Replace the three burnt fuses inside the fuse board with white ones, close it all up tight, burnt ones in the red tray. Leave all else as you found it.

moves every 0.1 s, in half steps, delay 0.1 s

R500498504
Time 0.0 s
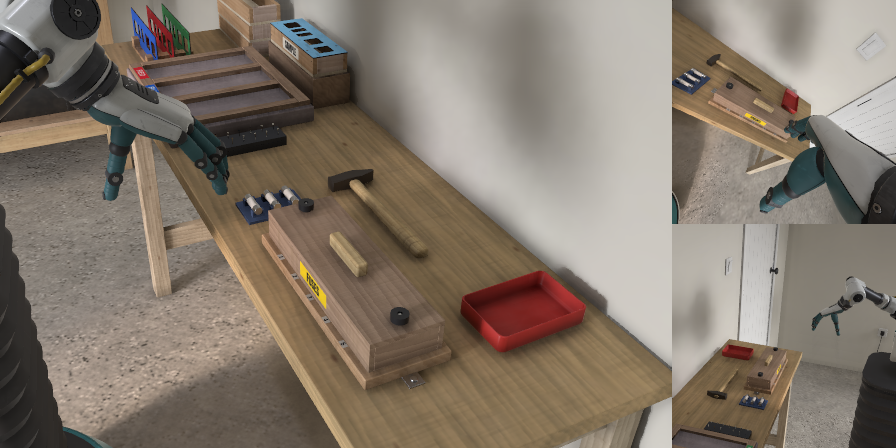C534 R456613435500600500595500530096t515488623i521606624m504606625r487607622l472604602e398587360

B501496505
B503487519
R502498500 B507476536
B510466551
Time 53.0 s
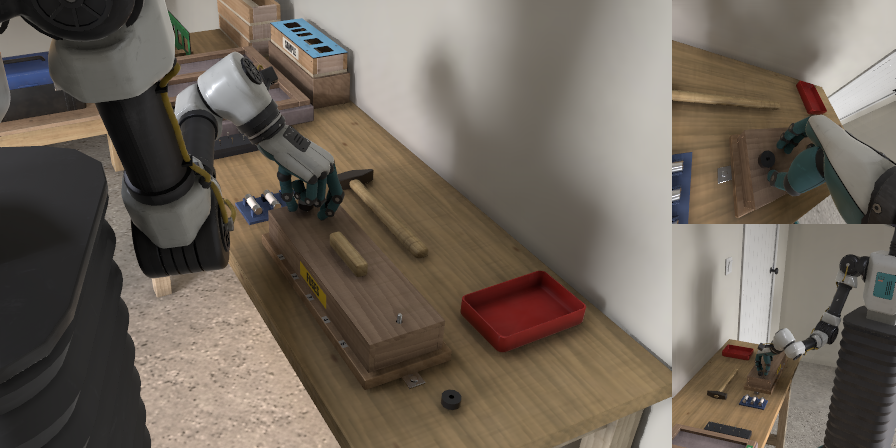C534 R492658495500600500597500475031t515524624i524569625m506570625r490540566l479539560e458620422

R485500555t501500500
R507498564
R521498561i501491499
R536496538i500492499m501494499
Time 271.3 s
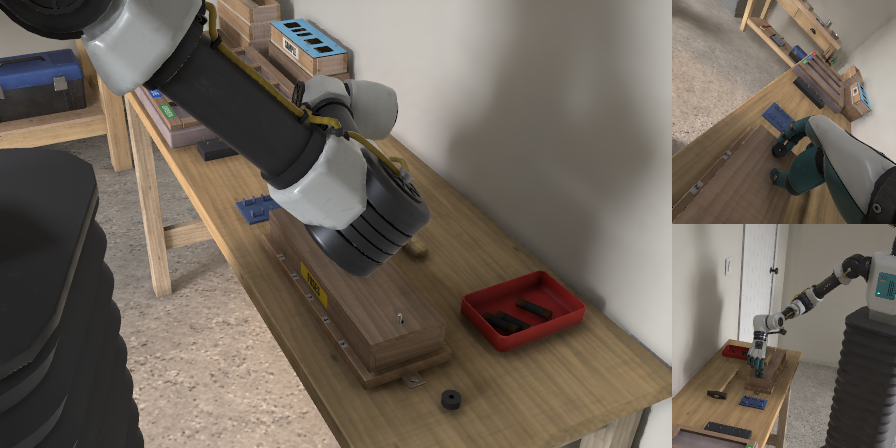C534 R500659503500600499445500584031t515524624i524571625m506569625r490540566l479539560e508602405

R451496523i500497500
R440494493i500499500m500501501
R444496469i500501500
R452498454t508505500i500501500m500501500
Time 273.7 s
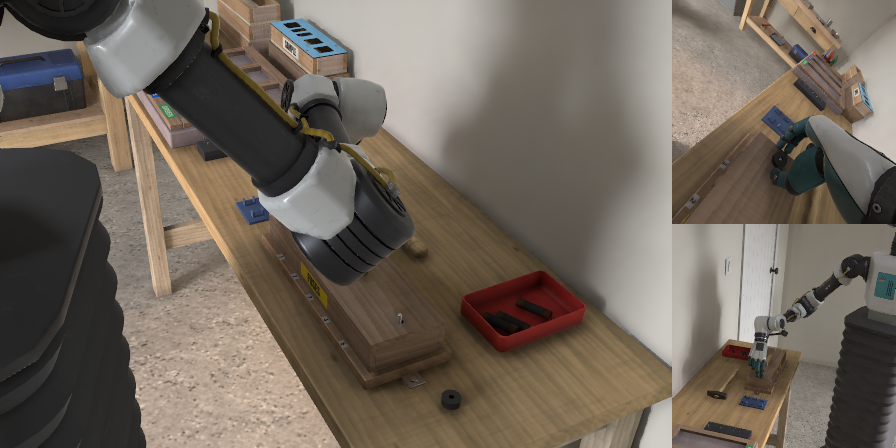C534 R494659501500600500445500584030t515524624i524569625m506570625r490540566l479539560e507604402

Rt500504500i500495500m500496500
R498500500500502500500
R498500500500504500500t500504500i500495500m500495500
R498500500500504500500t500504500i500497500m500496500
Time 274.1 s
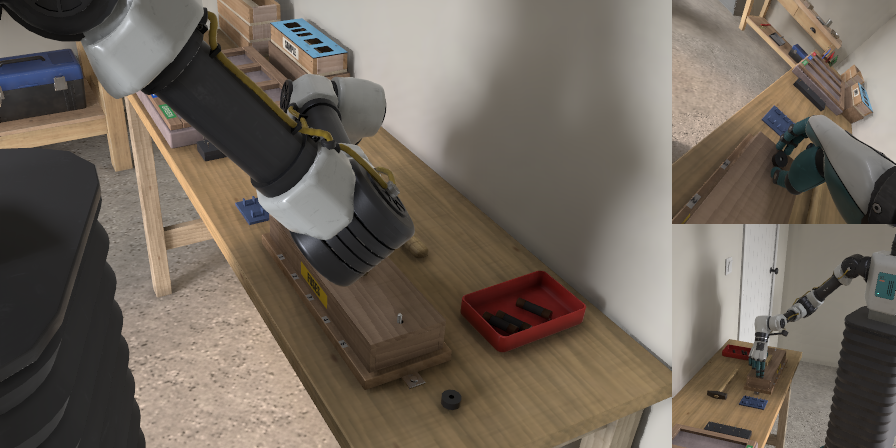C534 R494659501500600500447500585022t515528624i524565625m506565625r490540566l479539560e506604402

R498498500500510500500t500499500i500499500m501500500
R498498500500538500500t501509498i499495499m500496499r500500499l500500499
R498498500500568500500t502522492i498489496m500490495r500500497l500500497
R496498498500586498500t503531487i498485494m499485493
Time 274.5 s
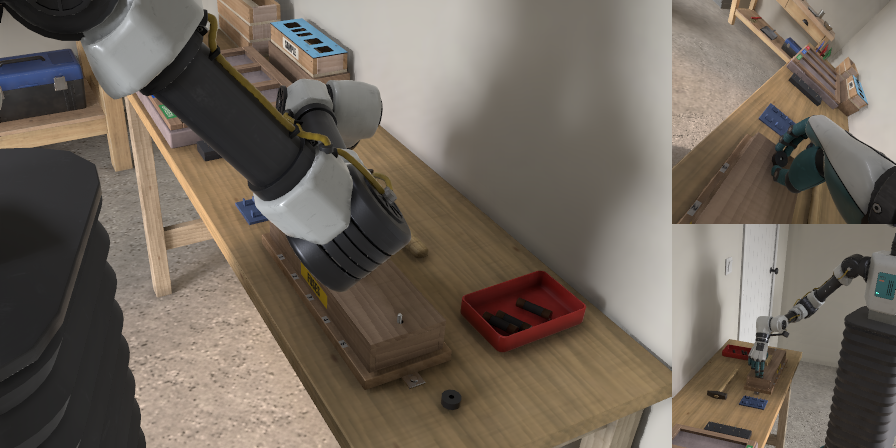C534 R494659501499600499464500593018t515530624i524563625m506563625r490540566l479539559e503607398

R498498500500592498500t505531487i498484494r500500497l501500497
R498496502500598500500t508525490i498487495m499488495r500500497
R500496502500604498500t511526489i497487495m499487494r500500497l501501498
R500498500500610498500t512523491i497489496m499488495r500500497l500500498
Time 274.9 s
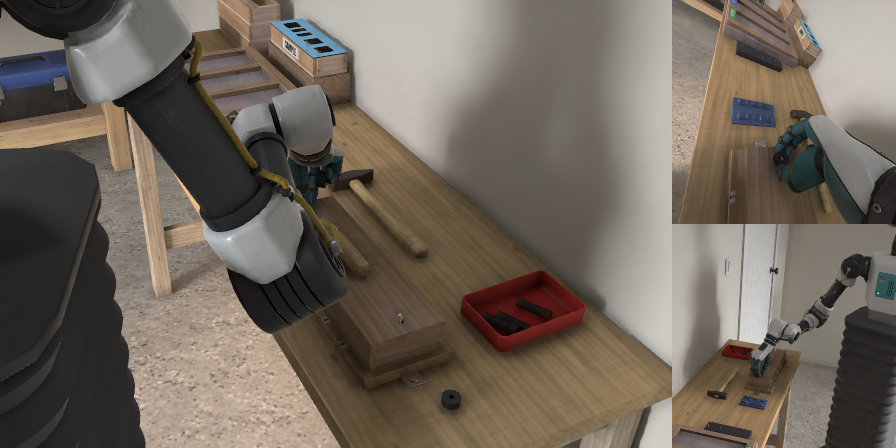C534 R494660501499600500541501591014t508533623i525560624m506563624r490540561l479540555e483618398

R500496500500612498500t513519493i497492497m500491496r500500497l500500498
R498496502500614498500t514515496i497492498m500493498l500500498
R498496502498612498500t515512497i497493498m500496499r500501498l500501498
R496496502498604500500t515511497m500497499
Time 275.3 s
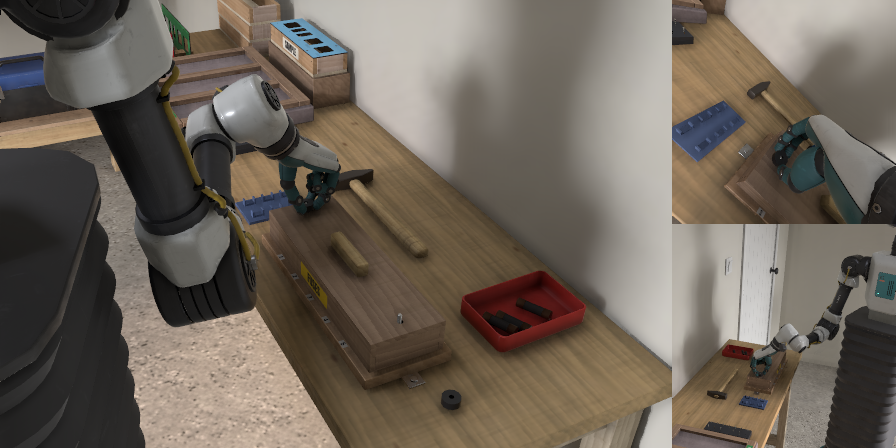C534 R494660500499600501590501543013t509533623i524563625m506561624r490540558l479540553e464622412

R496496504498564498500t512509498i498494498m500499499r500501499l500501499
R498496504498524498500t510507499i498494498m500501500r500501499l500501499
Rt511508498i498493498m500499500
Rt513511497i498491497m500497499r499501499
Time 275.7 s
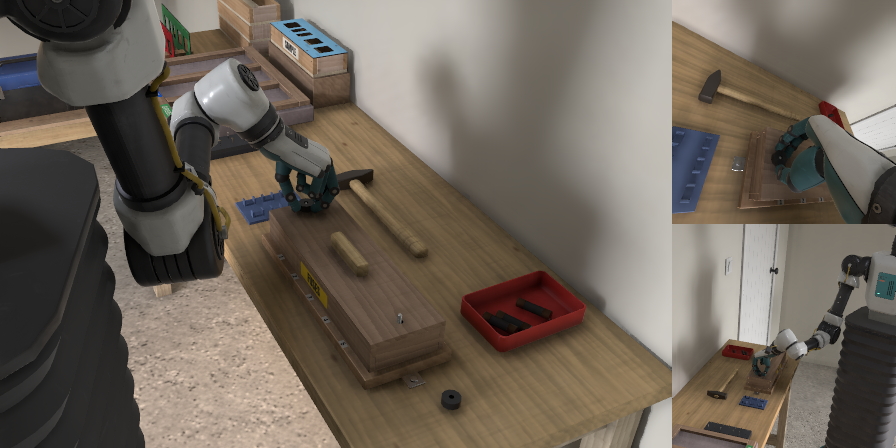C534 R494659500500600500600500506016t511531624i524563625m506562624r490541557l478541551e460620419

R500498500500508500500t508514496r499501499
R500498500500538500500t504515495i498490497m500495498r500502499
R498496500500560500500t504520493i498488496m500493497
R498496500500546500500
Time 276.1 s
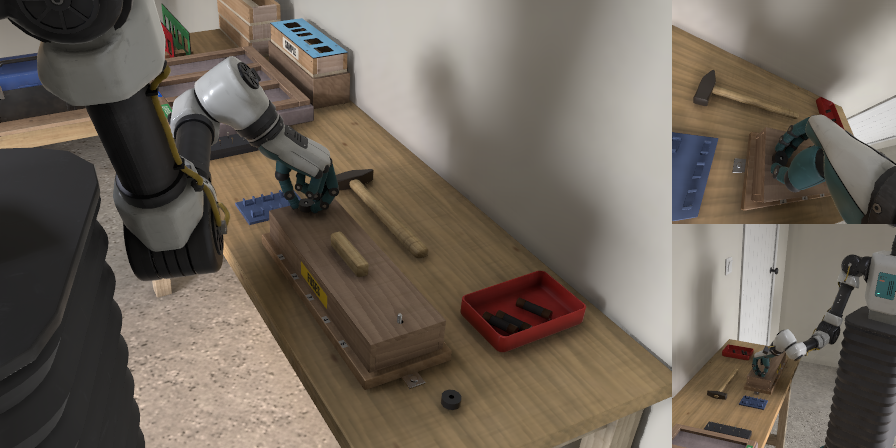C534 R494660501500600501599500488016t516531624i524562625m506562624r490543556l478542551e459618425

hold
R500496496t509519493
hold
Rt507513496i498493497m500495498
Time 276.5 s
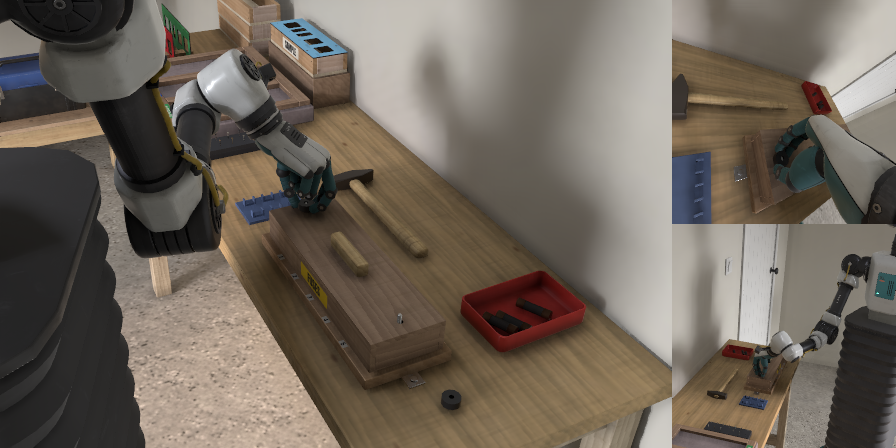C534 R494660501500600501597501475015t513532623i524562625m506563624r490543556l478542551e459617427

Rt502504499i499498499m500499499
Rt500499500i500501500m500501500
Rt500497500i500503500m500503500
Rt501495500i500506500m500506500
Rt502493500i500508500m500507500r500499502l501498503
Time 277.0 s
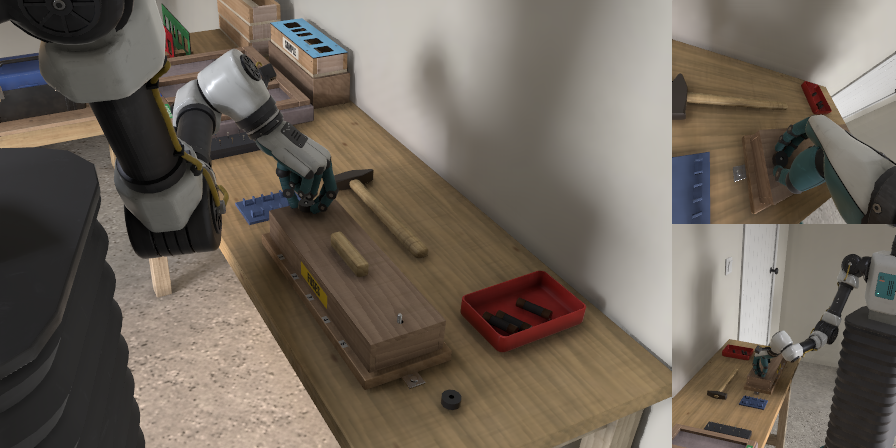C534 R494660501500600500597501474021t513529624i525564625m506565624r490543556l478542551e459617427

Rm500505501r500498506l501498506
Rt501497501i499503501r500499504
R498494498r500497504l500499502
R498486498r500498504l500500502
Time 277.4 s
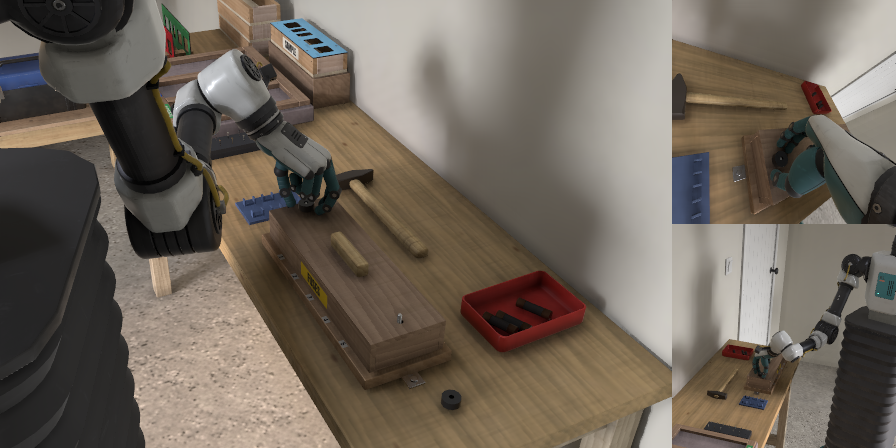C534 R494660501500600500597501474034t514522624i524572626m506571625r490541561l479539556e459617427

R500474498l500500502
R504458496l500500502
R513452489r500501502l500500502
R535462476
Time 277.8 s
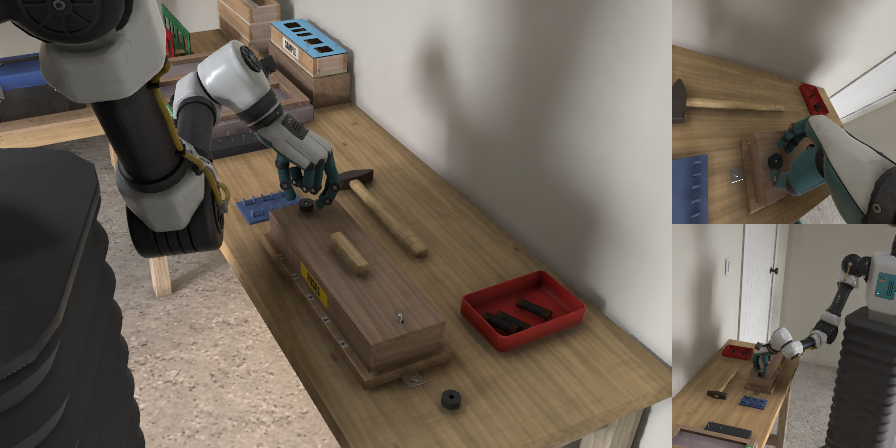C534 R495652500500600501597501474034t514522625i524571626m506571625r491540565l479539559e461617427

R558478463
R575492450
R583500446
R589504443
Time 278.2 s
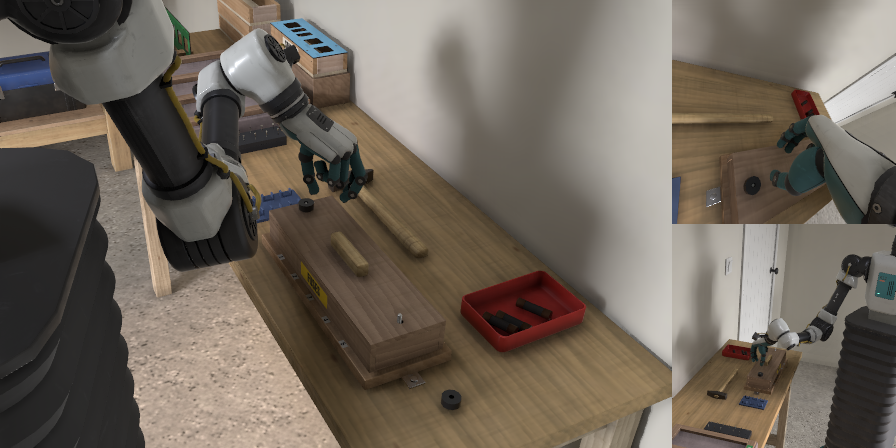C534 R510650490500600501597501474034t514522625i524571626m506571625r491540566l479539560e476617418

R585502445
R581502448
R574502452
R554500465
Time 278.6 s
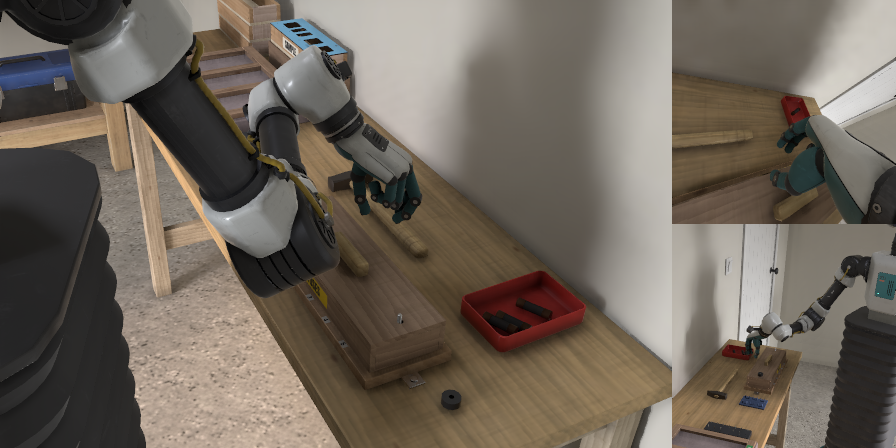C534 R528652479499600501597501474034t514522625i524571626m506571625r491540566l479539560e497611405

R535498478
R514498491
hold
hold
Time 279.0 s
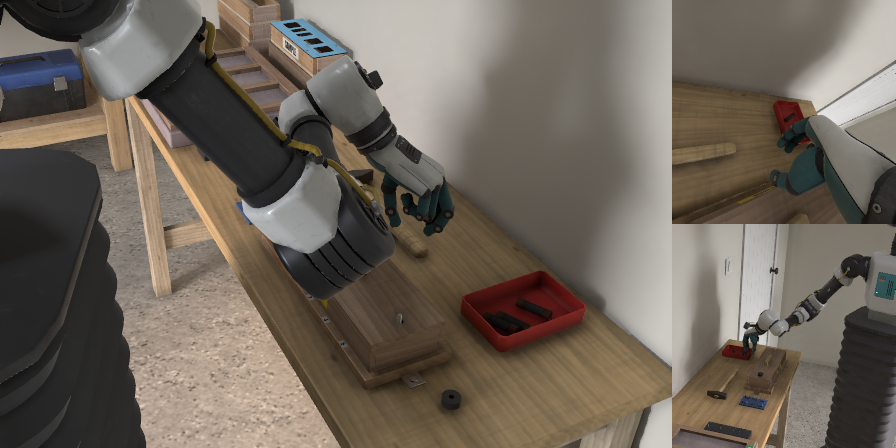C534 R533652476499600501597501474034t514522625i524571626m506571625r491540566l479539560e502607401

B499500500
B492500500
B481499501
B468498501
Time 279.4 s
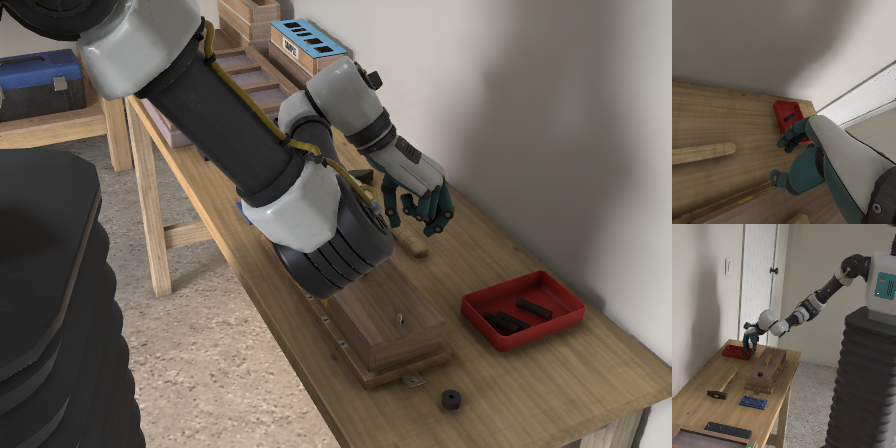C534 R533653475500600500597500474034t514522625i524571626m506571625r491540566l479539560e503607398

B456497501
R501494488 B446497502
B441497503
B438497502
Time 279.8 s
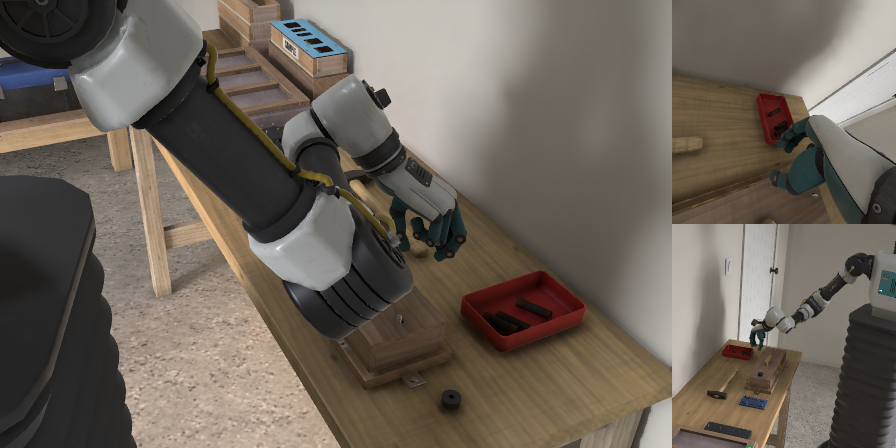C534 R536652451500600501597501475034t514522625i524571626m506571625r491540566l479539560e507607376

B437497502
B439497502
B446497502
B454497502
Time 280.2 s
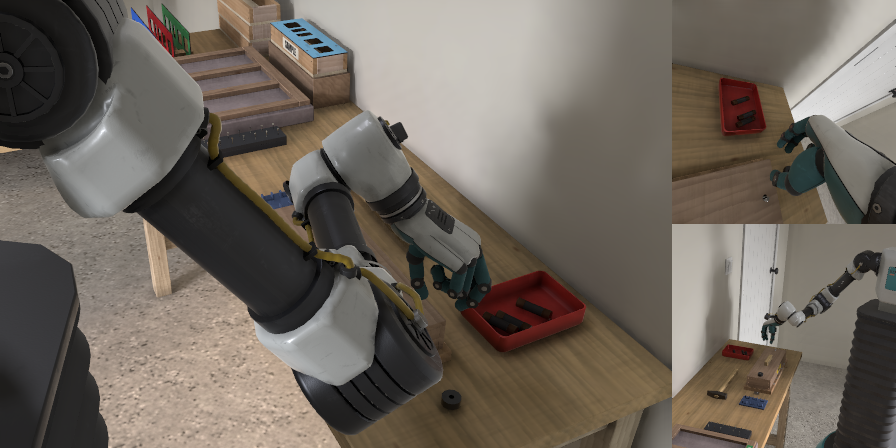C534 R539652429499600501597501475034t514522625i524571626m506571625r491540566l479539560e510607352

B463498502
B475499501
B489499500
hold
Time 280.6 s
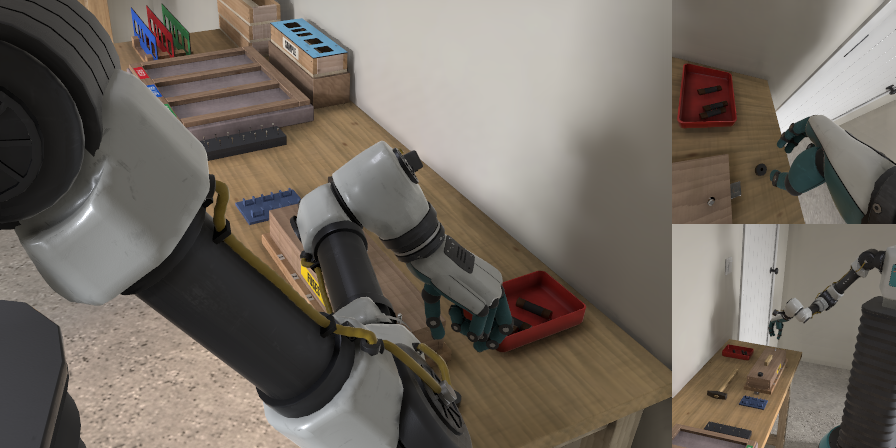C534 R541652415499600501597501476034t514522625i524571626m506571625r491540566l479539560e511608341

hold
hold
hold
hold
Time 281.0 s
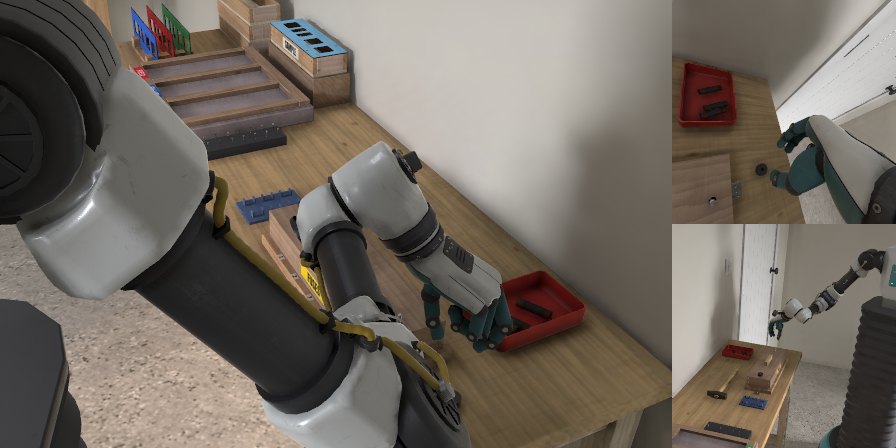C534 R541652417500600500597501476034t514522625i524571626m506571625r491540566l479539560e512607341

hold
hold
hold
hold
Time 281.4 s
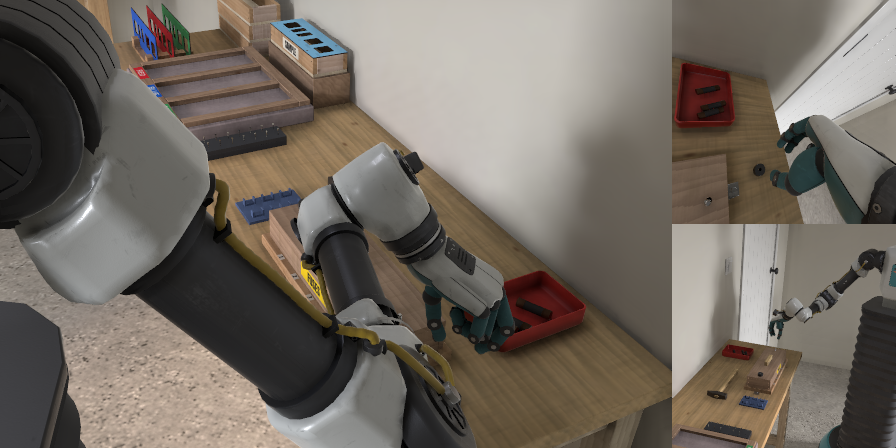C534 R541652416500600501597501476034t514522625i524571626m506571625r491540566l479539560e512607341

R498510500
R498524500
R496542498
R496554498
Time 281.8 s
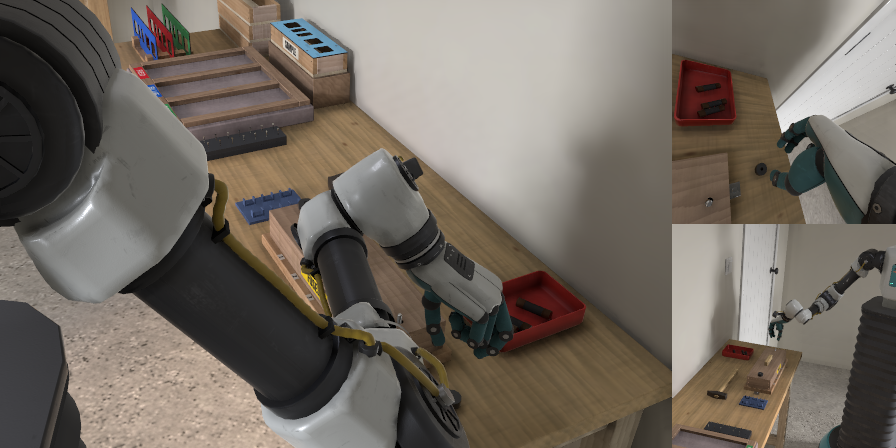C534 R541657416499600500597501476034t514522625i524571626m506571625r491540566l479539560e509609341

R496550498500502498500
R496532500m501500500
R496514500
hold
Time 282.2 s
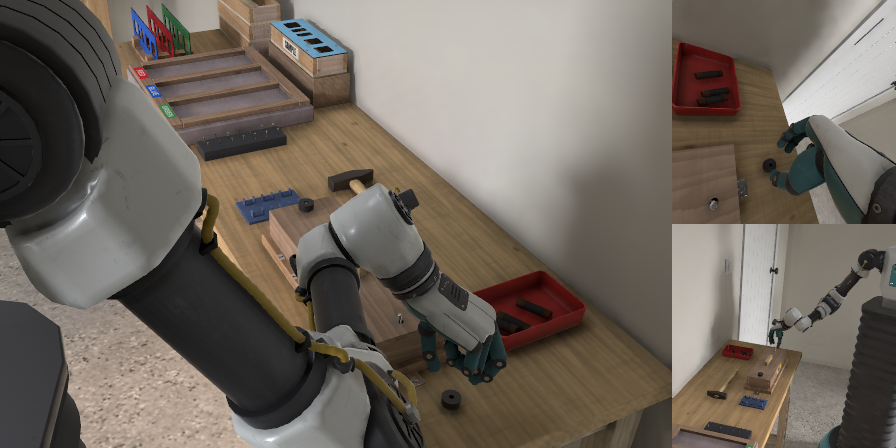C534 R541665416500600500597500475034t514522625i524571626m506571625r491540566l479539560e504612341

hold
hold
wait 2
R500496502
hold
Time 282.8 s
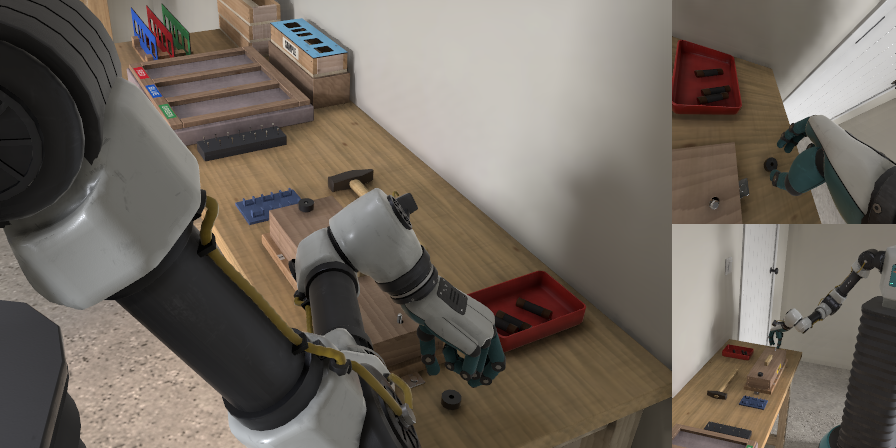C534 R541666416500600500597500475034t514522625i524571626m507571625r491540566l479539560e504612341

hold
R498496500
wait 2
R498504496t501499500i500501500m500501500
R498512494
R498524492498500500500
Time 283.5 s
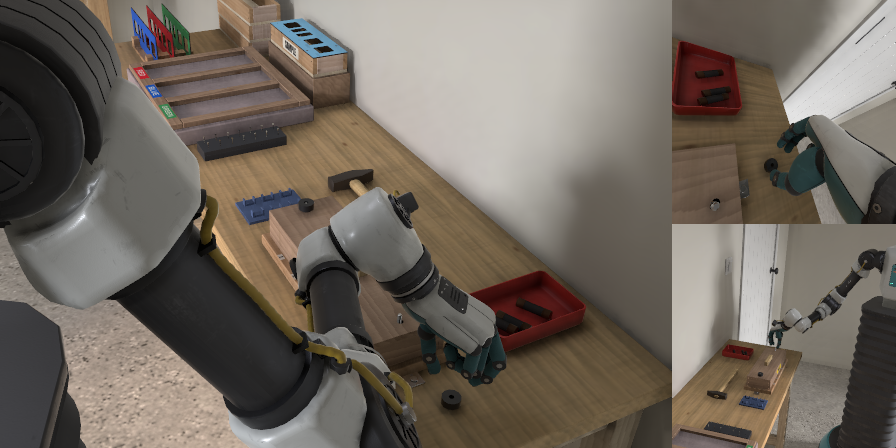C534 R541667415500600500597500475035t515522625i524572626m507572625r491540566l479539560e504612341

R496532492
R496532496
R498530498
R498520500
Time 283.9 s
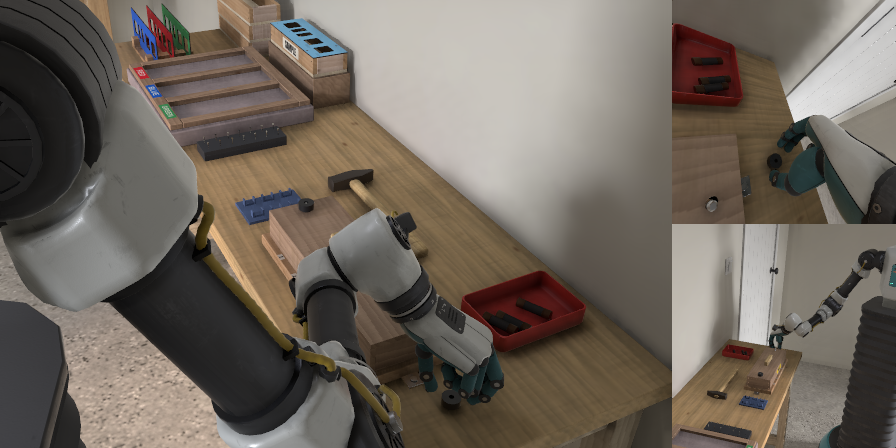C534 R541674414500600499597500475036t515521625i524572626m507572625r491540566l479539560e501614342

R498510498
R498502500
hold
hold
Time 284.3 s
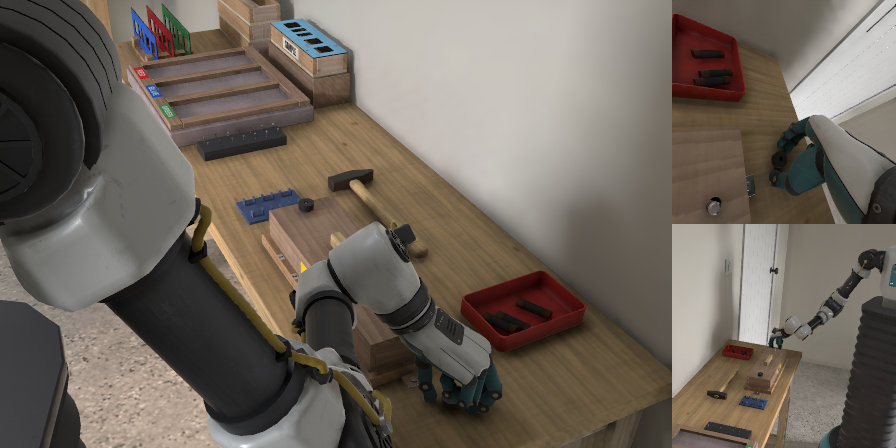C534 R541676414500600499597500475036t515521625i524572626m507572625r491540566l479539560e500615342

hold
Rt500506500i500493500m500495500
hold
Rt500506500i500493500m500495500
Rt500505500i500496500m500495500
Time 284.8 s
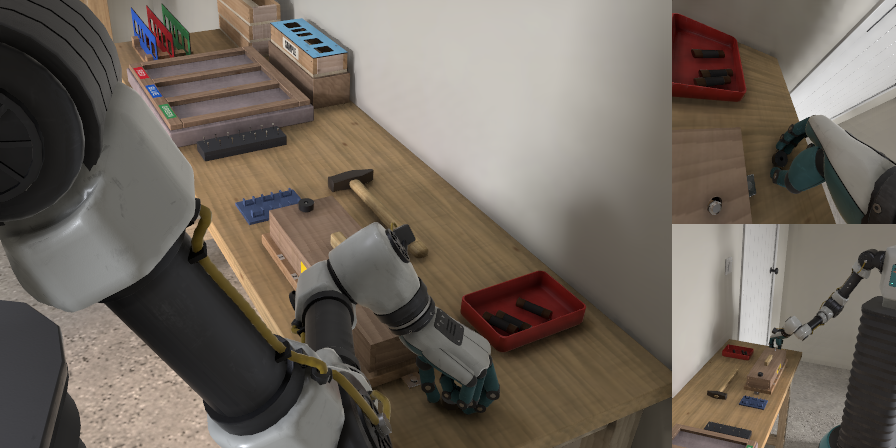C534 R541676414500600500597500475023t515528625i524565626m507567625r491540566l479539560e500615342

Rt500505499i500496499m499498500
Rt501516495i499491497m499493497r499500498l500500498
Rt502520493i498488496m499491496r500500497l501500497
Rt502516495i499490497m500493497r500500497
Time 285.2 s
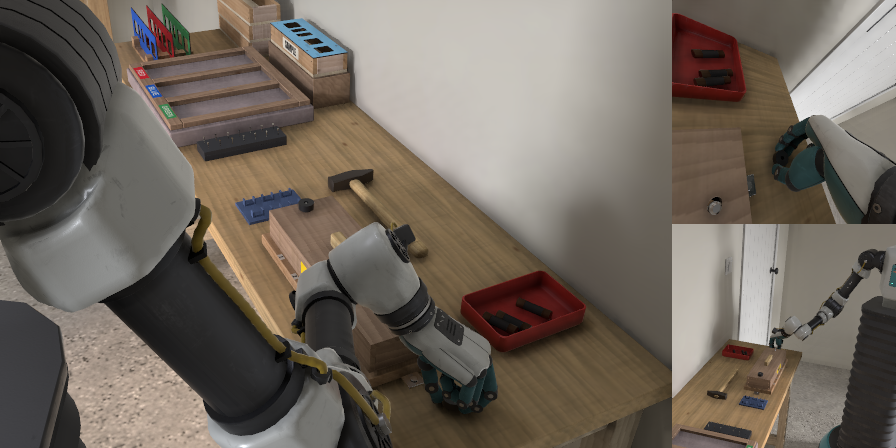C534 R541676414500600500597500475016t515532624i524563625m506564624r490540564l479539557e500615342

Rr500500497l501501497
Rr500500497
R498490500t501513496i498492498r500500497l500500498
R498480500t501512496m500494498r500500497l500500498
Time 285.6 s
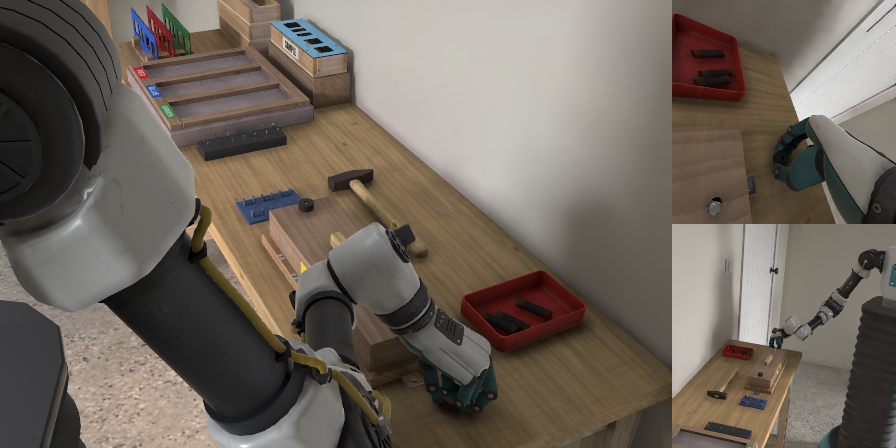C534 R541675414500600500597500475016t515532624i524562625m506564624r490540561l479540555e500615342

R498464500500498500500t501511497i498493498m500495499l500500498
R498446502500496500500t501509497i499494498r500501497l500501498
R496442504500490500500t502509498m500496499l500501498
R494450508500480500500t502508498i499495498
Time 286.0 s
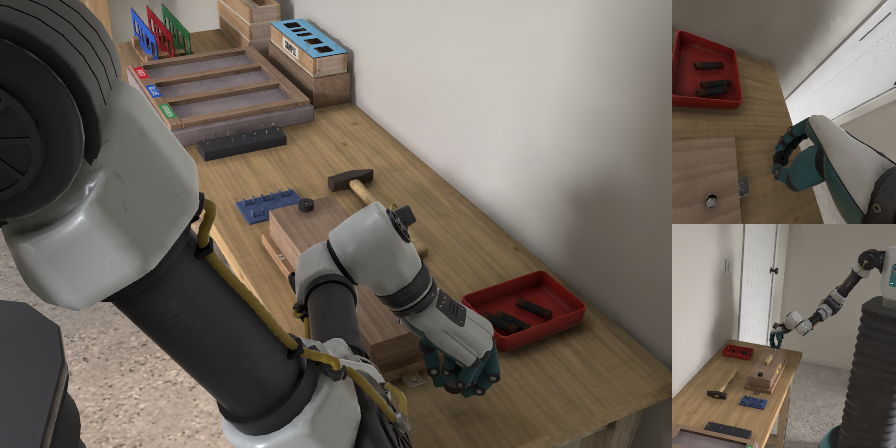C534 R540666415500600500598500479017t515531624i524562625m506564625r491541557l479541552e504612340

R493462514500472500500m500497499r499501499l500501499
R491470518500466500500
R491474520500462500500i499495499r499502499
R491478520498460500500t501510497m500496498
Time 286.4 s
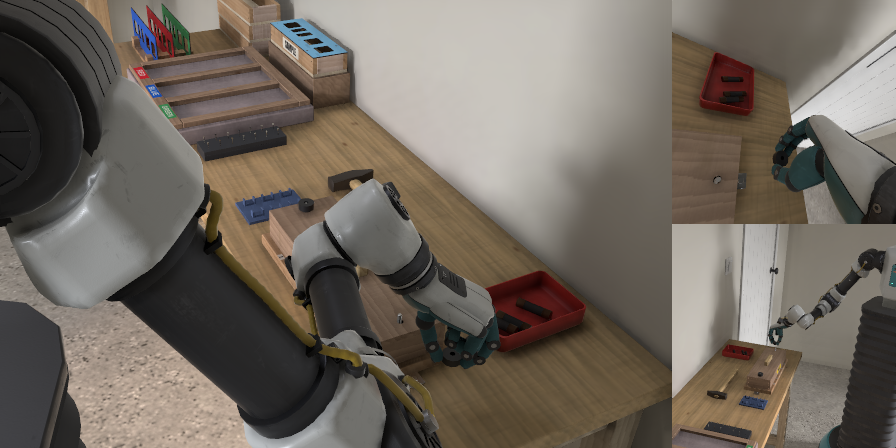C534 R539660418500600500600500502018t516530624i524562625m507564625r490542556l478542551e509610336

R491478520500460500500t501511497i499494498
R489478519500460500500i499493498
R489478519500460500500
R491480518500460500500t501512496i499493498m499495498
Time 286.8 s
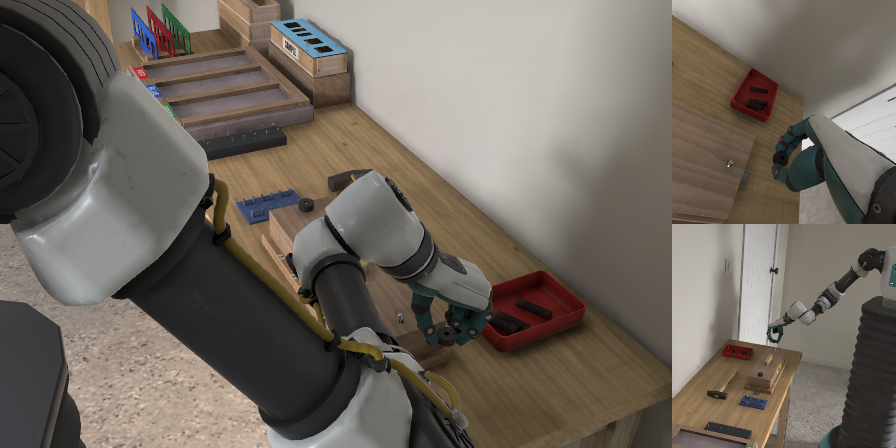C534 R538656422500600499595500532017t515531624i524562625m507564625r490543556l478542551e514606333

R491482518500460500500t501513496i499492498
R491486518500462500500
R491486518502462500500t502514496m500494498
R491490516502460502500
